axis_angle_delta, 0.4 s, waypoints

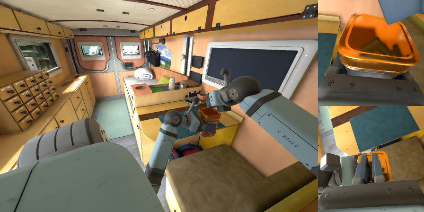R 532 363 337, 29 71 -64, 93 -37 0, 9. L 532 360 238, 92 -34 -22, -34 -94 0, 73. Camera 112 80 565, 43 77 -47, 87 -49 0

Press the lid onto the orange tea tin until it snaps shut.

right position: -0.1 0.1 -1.6; gripper: 0.9
left position: 0.0 0.0 0.1; gripper: 5.8
